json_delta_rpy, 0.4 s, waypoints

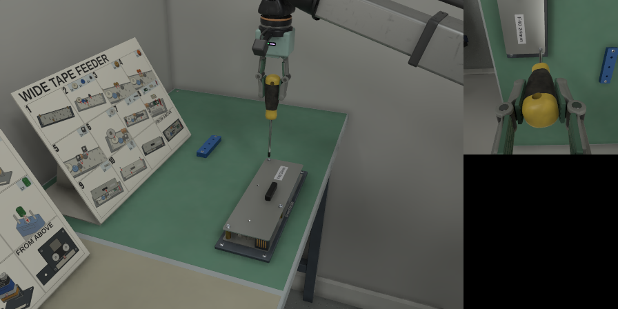R 805 -185 213, 0 0 -100, 100 0 0, 32. Base. Camera 578 673 561, 30 -81 -50, -94 -35 0

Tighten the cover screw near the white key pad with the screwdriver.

{"arm": {"position": {"x": -0.9, "y": -0.4, "z": 0.0}, "rotation": {"roll": 0.0, "pitch": 0.0, "yaw": 47.8}, "grip": 0.00}, "base": {"forward": 0.1, "left": 0.6, "turn_left": 0.0}}
